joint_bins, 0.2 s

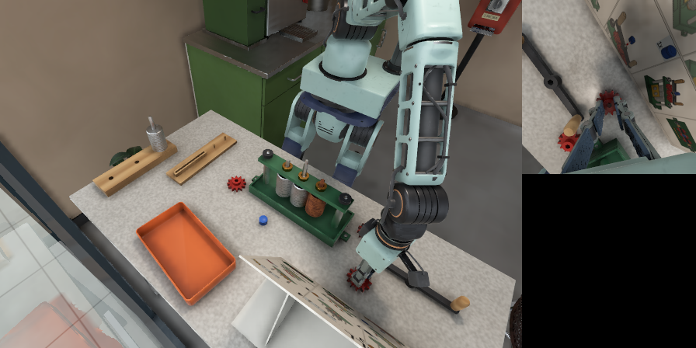R joints -33 56 3 84 -4 40 146, 498 331 37, 1 0 -100, 95 -32 1, 23. Torso joints 437. Base. Camera 857 280 671, -55 -38 -75, -60 80 2

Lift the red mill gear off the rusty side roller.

128 128 128 128 128 128 128 78 128 128 128 128
